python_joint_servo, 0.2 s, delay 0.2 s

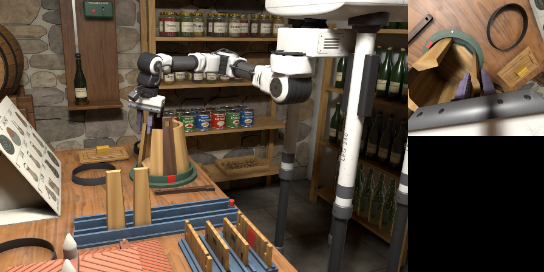R joints 85 95 -85 115 -92 91 -29, 656 -225 162, 9 -12 -99, 86 -50 14, 24. Torso joints 665. Base. Camera 893 978 502, -34 -90 -29, -94 35 2
arm.servo_j([1.477, 1.664, -1.476, 2.010, -1.598, 1.597, -0.506])
arm.gripper.move(0.024)
torso.move(0.665)
base.move(0.000, 0.000, 0.000)

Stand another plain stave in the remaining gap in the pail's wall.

arm.servo_j([1.471, 1.705, -1.419, 2.004, -1.537, 1.633, -0.494])
